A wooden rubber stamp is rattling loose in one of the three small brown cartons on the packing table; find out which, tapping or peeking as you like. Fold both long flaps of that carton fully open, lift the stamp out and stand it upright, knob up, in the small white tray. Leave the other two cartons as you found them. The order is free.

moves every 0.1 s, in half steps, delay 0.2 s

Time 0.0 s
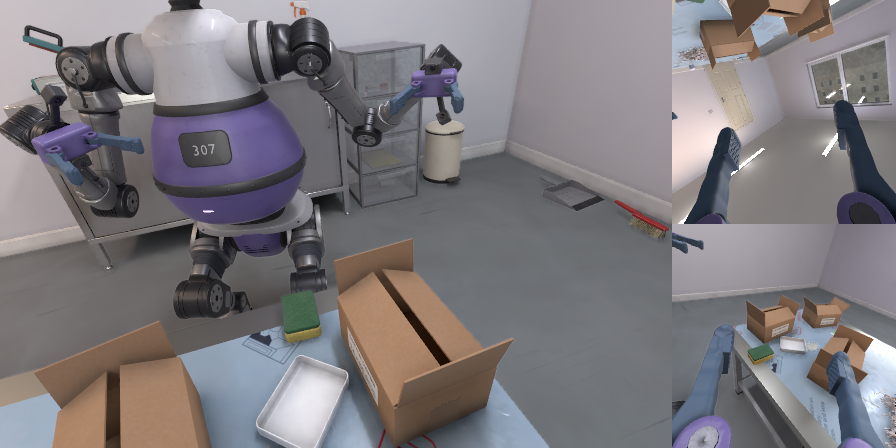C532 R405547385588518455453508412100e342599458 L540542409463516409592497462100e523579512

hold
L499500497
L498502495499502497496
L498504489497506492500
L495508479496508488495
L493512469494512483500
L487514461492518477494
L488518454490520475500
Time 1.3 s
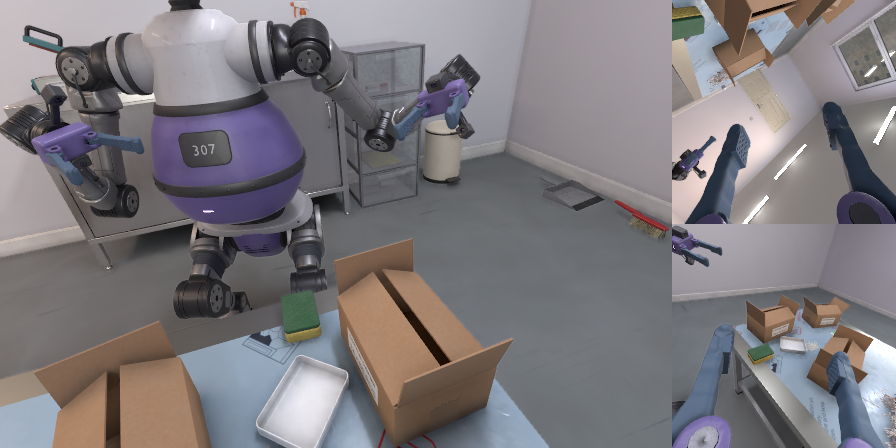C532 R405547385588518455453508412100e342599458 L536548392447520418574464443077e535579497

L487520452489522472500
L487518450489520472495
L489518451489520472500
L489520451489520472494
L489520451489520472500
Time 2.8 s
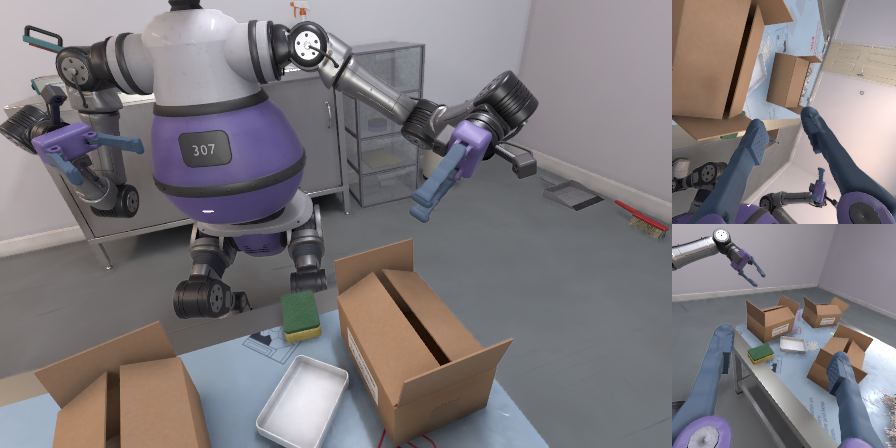C532 R405547385588518455453508412100e342599458 L526564353431549446487419442036e553565456

L491530458489520472500
L492534460489520472500
L493538463489520472500
L492542465489522472500
L494544466489522472500
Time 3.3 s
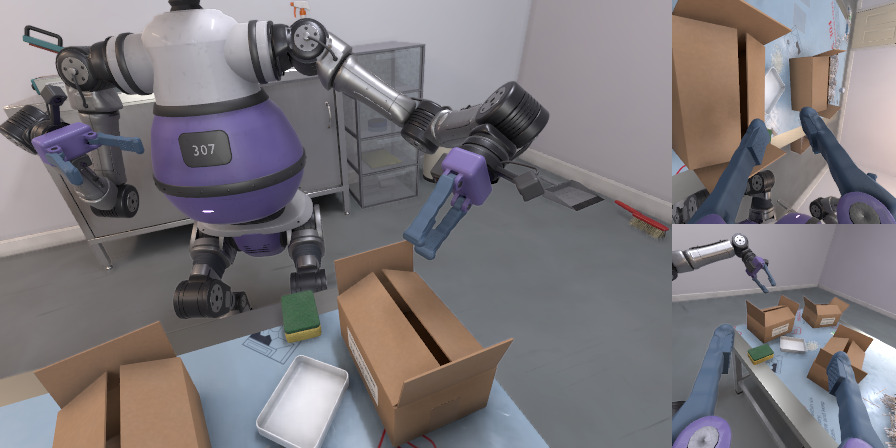C532 R405547385588518455453508412100e342599458 L524573339437563455452422458036e549562439

L495538470490518477500
L496530477491514479500
L497520486494508487500
hold
hold
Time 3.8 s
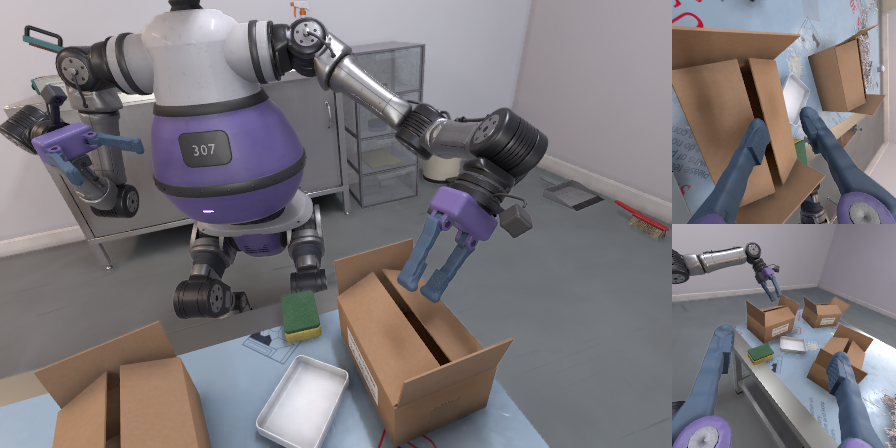C532 R405547385588518455453508412100e342599458 L522582332444572459432432474036e546561432

L500502500
L494522498500500500500
L488542498
L482546495
L481542495
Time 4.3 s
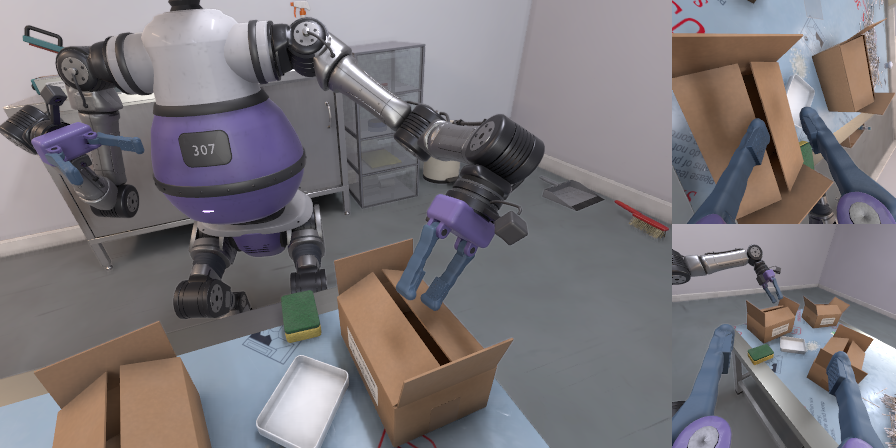C532 R405547385588518455453508412100e342599458 L522585331445573459430433476036e545562432

L481536493
L479528492
L481520493
L482514495
L484494496
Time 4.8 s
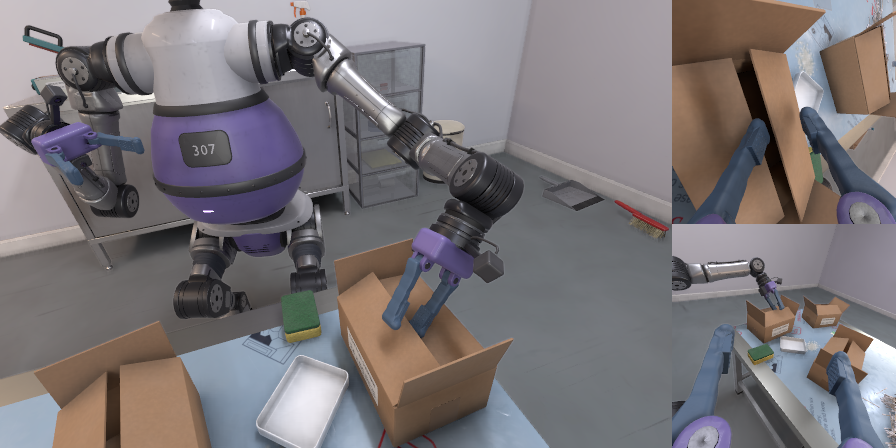C532 R405547385588518455453508412100e342599458 L517596329445573459430433476036e541566431

L489474496
L493476497
L496490499
L498498499
hold
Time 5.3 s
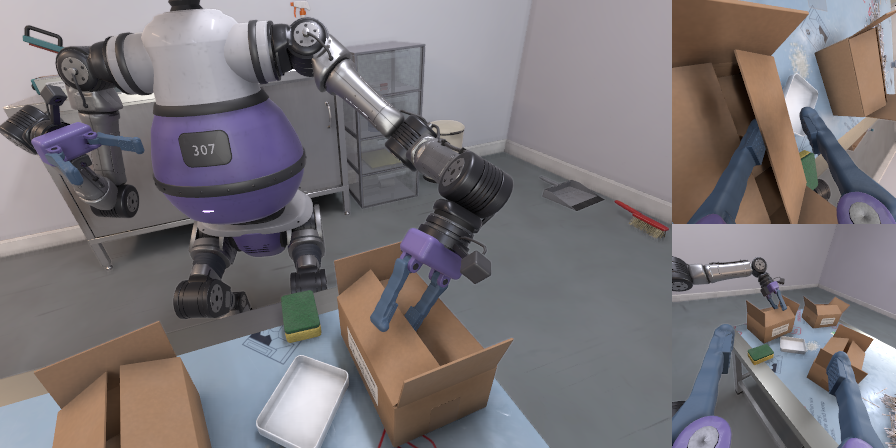C532 R405547385588518455453508412100e342599458 L513594328445573459430433476036e540566430

L500500500500500500471
hold
hold
hold
hold
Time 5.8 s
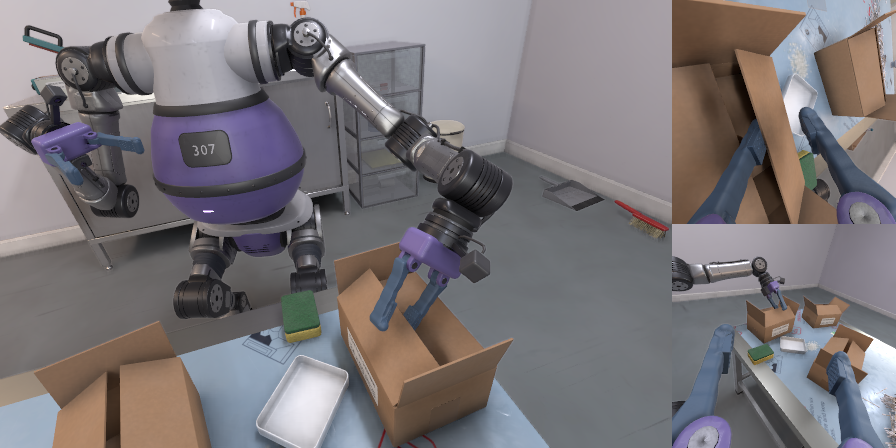C532 R405547385588518455453508412100e342599458 L513594328445573459430433476014e540566430

hold
L498500499501500496500
L494496500506500485500
L488490498509500471500
L487488495512500464500
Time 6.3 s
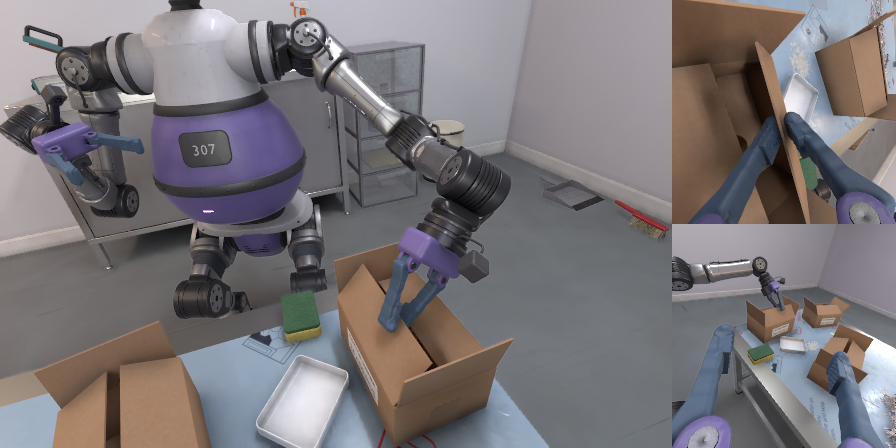C532 R405547385588518455453508412100e342599458 L513594328447575460428435475003e540566429

L487490495513500462500
L485492494513500462500
L485494494512500464500
L483494493512500464500
L484496496513500462500
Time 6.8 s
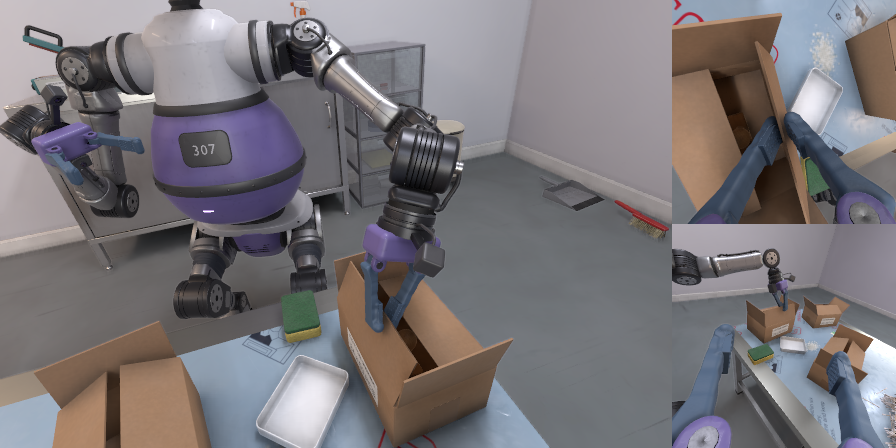C532 R405547385588518455453508412100e342599458 L509591327475592469411466469003e538560421

L482498495513500462500
L483498493512500464500
L483500493512500464500
L484502496512500464500
L482504495512500464500
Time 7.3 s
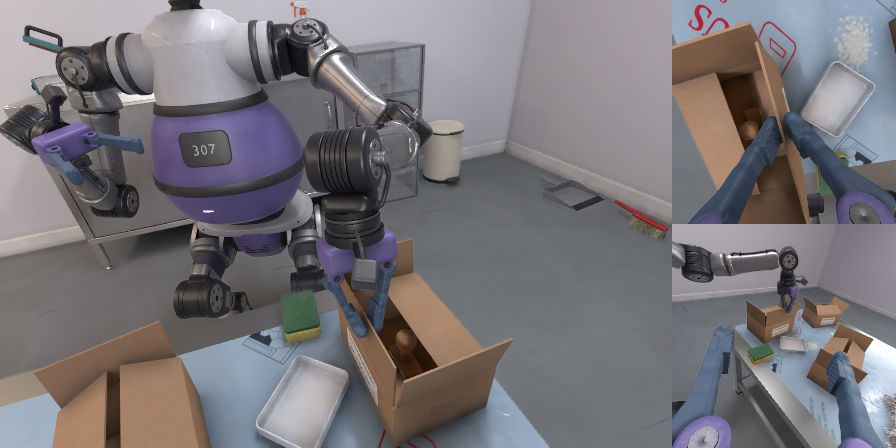C532 R405547385588518455453508412100e342599458 L504590325509598481405502467003e529554410

L483504493513500462500
L483504493513500462500
L484504496511500466500
L490504498508500475500
L496502499505500487521
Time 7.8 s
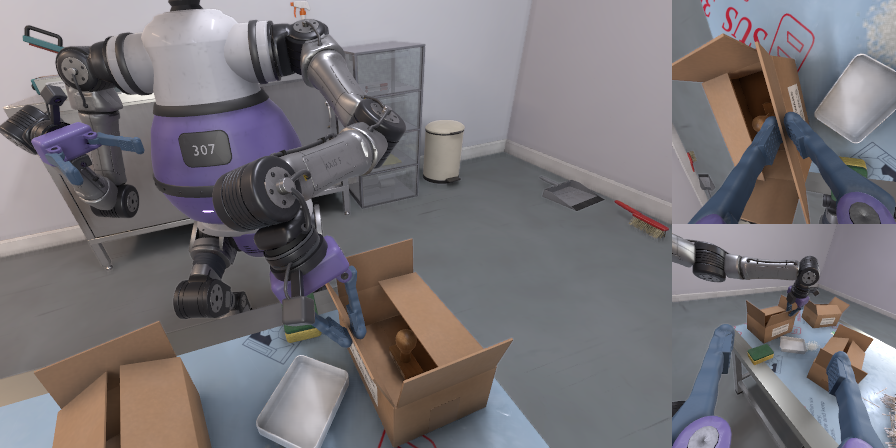C532 R405547385588518455453508412100e342599458 L500591324542590492413538470003e515549400

L498502499502500494500
L498500499
hold
L500496500
L489478496
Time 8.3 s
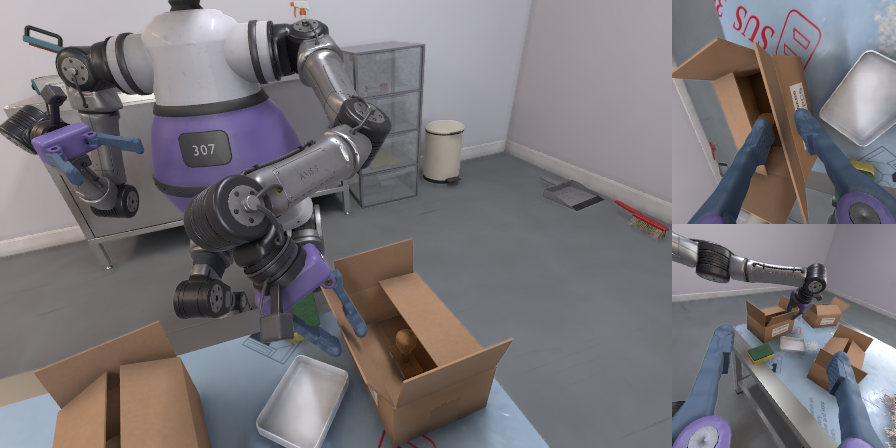C532 R405547385588518455453508412100e342599458 L499592323551586495417548471024e508548397

L483456493
L504452501501500498500
L536462512502500494507
L567480522504500491500e554490515
L582496527504500491516
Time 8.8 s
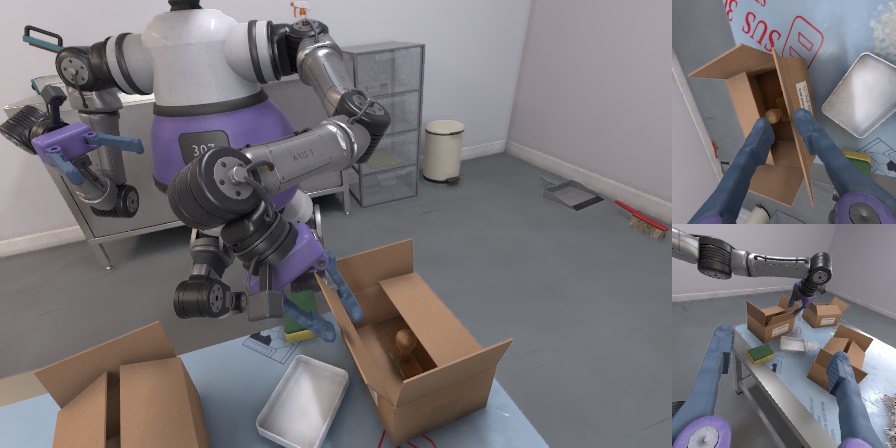C532 R405547385588518455453508412100e342599458 L501582324552585496418549471024e510544396

L583512528504500491500
L573526526504500489500
L547540516504500491500
L523546507503500493500
L506532502
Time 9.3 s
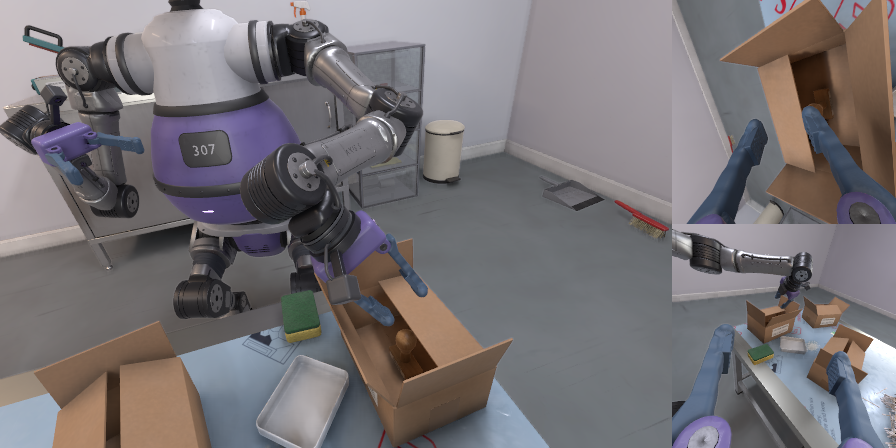C532 R405547385588518455453508412100e342599458 L520587331560580498422557473040e524547402

hold
hold
hold
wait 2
L514534503
L529568509
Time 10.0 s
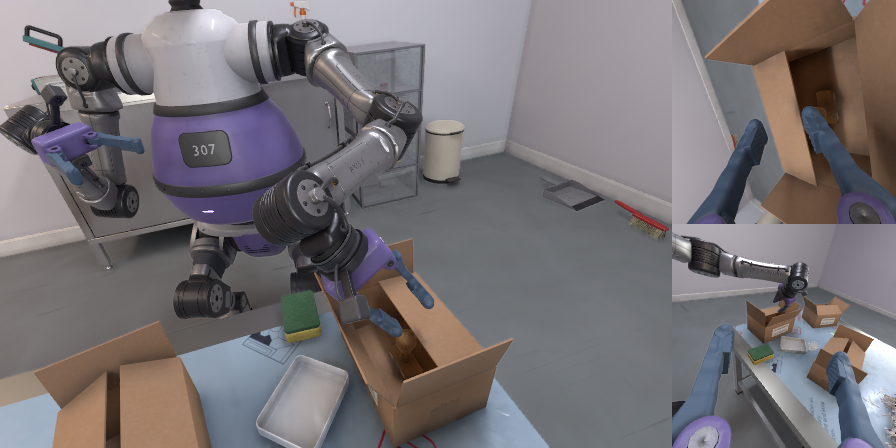C532 R405547385588518455453508412100e342599458 L520591331561579499424559474040e523548403

L536568512
L534542511
L528500511
L521466508
L518452505
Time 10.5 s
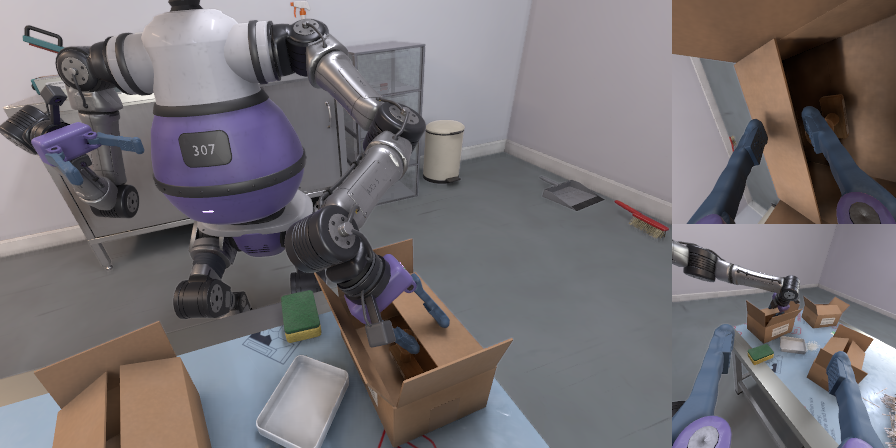C532 R405547385588518455453508412100e342599458 L528603333561579499424559474040e526553407

L514452503
L509468504
L506486502
hold
hold
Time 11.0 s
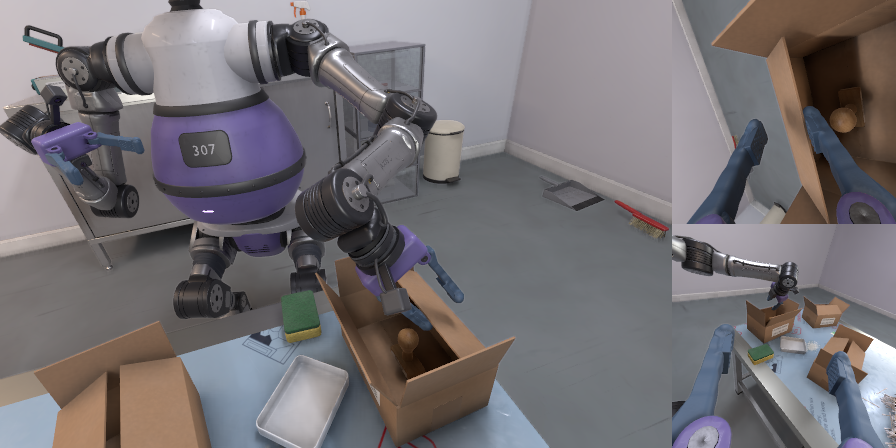C532 R405547385588518455453508412100e342599458 L532593335561579499423559474040e531549408

L500502500500500500466
hold
L500500500
hold
hold
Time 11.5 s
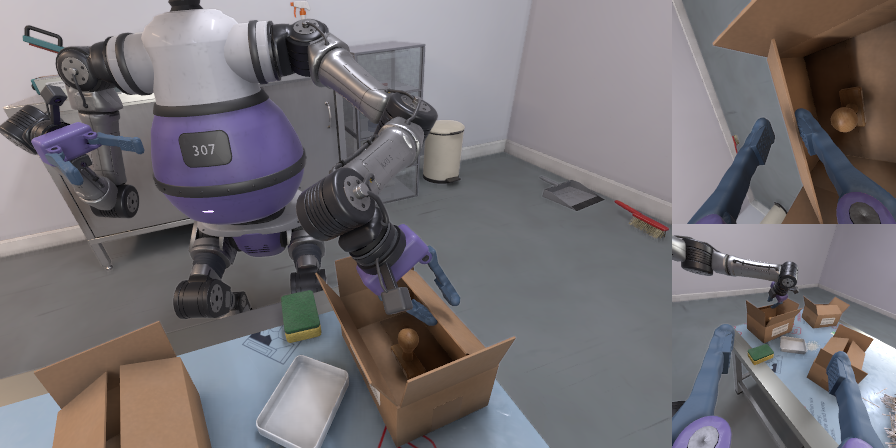C532 R405547385588518455453508412100e342599458 L532593335561579499423559474011e531549408

hold
L502500501499500502500
L506496502494500515500e523492513
L511494504491500529500
L516492504489500534500
L516494504488500536500
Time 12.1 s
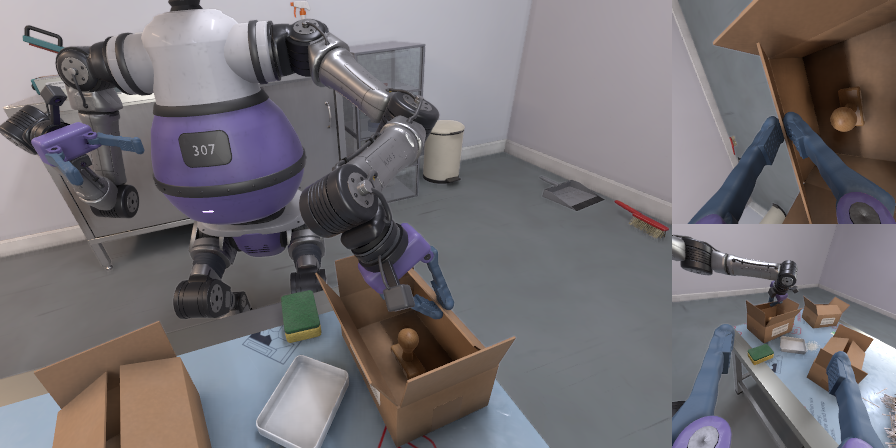C532 R405547385588518455453508412100e342599458 L533592335555583497419552472003e535548411

L516494504487500538500
L515494506487500538500
L515496506488500536500
L516498504488500536500
L516500504488500536500
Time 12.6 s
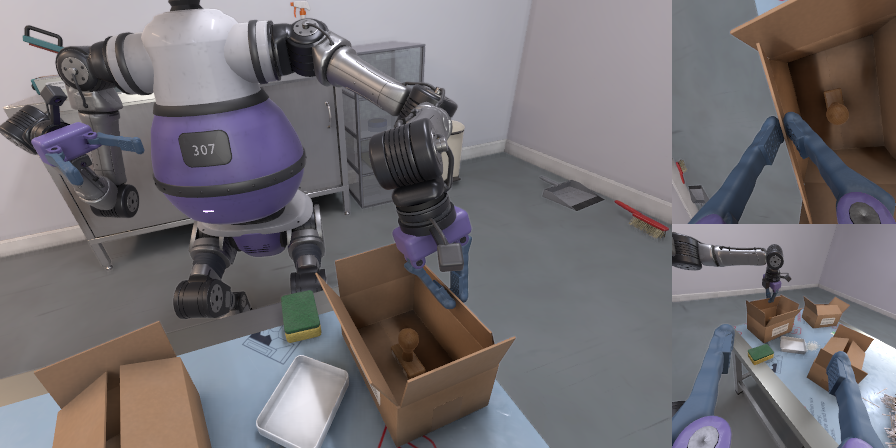C532 R405547385588518455453508412100e342599458 L537590336523596486407518468003e546549422

L517500507488500536500
L517502507488500536500
L517504507488500536500
L515504506489500534500
L516504504490500532500
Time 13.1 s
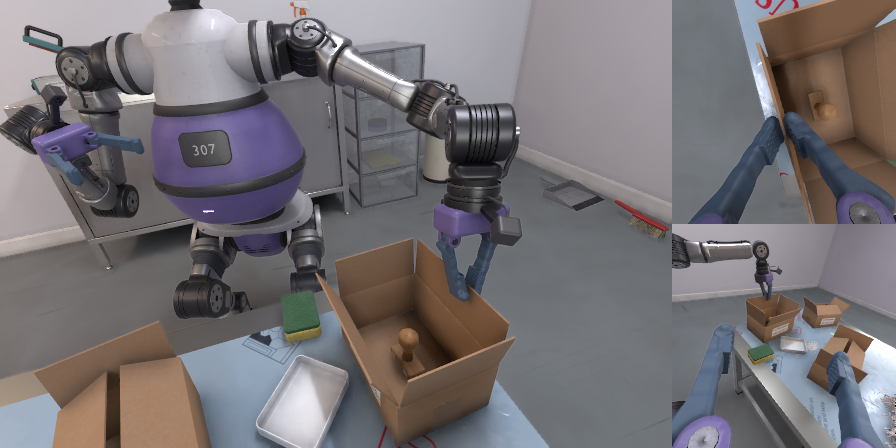C532 R405547385588518455453508412100e342599458 L541590338490596475407482468003e552550432

L510504502492500525500
L506504502495500513521
L502502501498500506500
hold
L500500500
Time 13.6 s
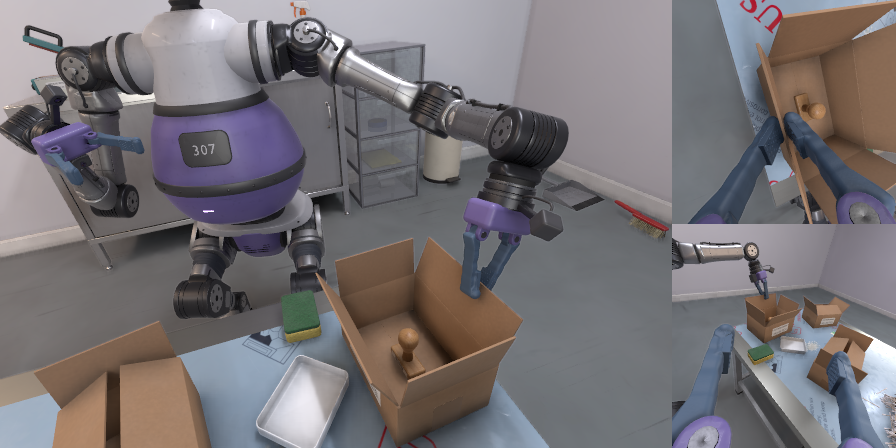C532 R405547385588518455453508412100e342599458 L544591339469589467413460471003e554551436

hold
hold
L502496501
L511472504
L519448507501502498500
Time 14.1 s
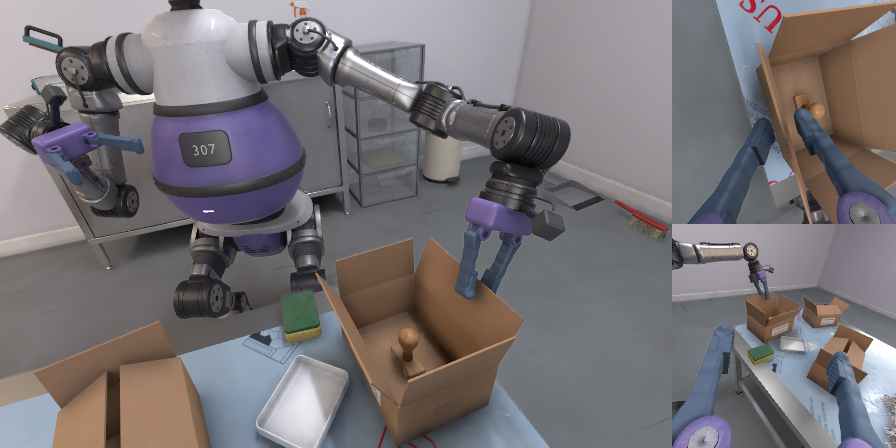C532 R405547385588518455453508412100e342599458 L544591339469589468414459470024e554551436

L506450502500510489500
L485470494501518481500
L469488490502522477500
L463494490504524474506
L461500491502526473500
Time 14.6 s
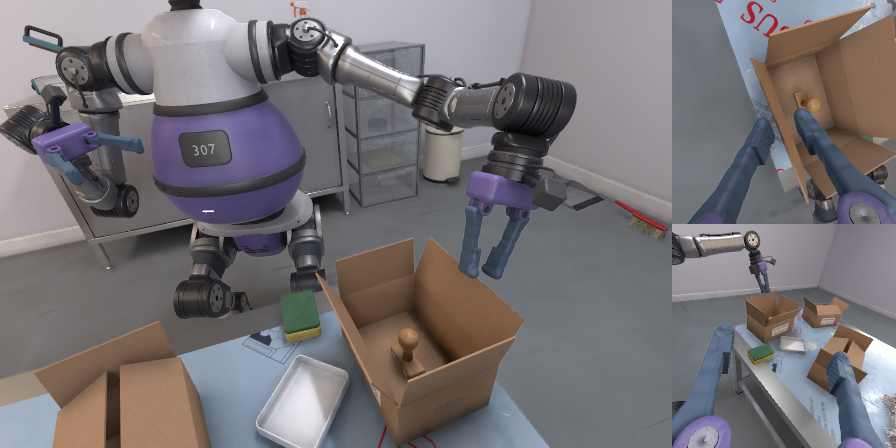C532 R405547385588518455453508412100e342599458 L544582339475592471408468478024e554548434

L462506494502524473516
L462512498504524474500
L463514503504526474510e491496484
L463516503502526473500
L463516503502526473509
